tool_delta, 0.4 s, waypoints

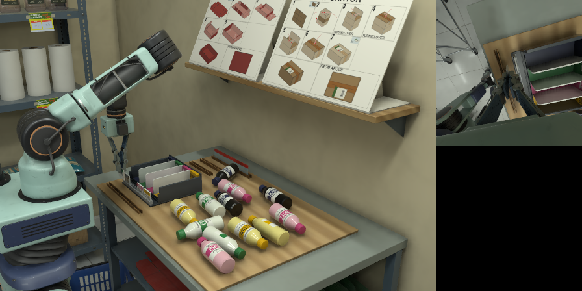R -340 629 1524, 0 100 0, 83 0 56, 3. Base. Camera 726, 0 34 94, 100 1 0

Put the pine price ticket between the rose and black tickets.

R463525512500500500497 B500500500
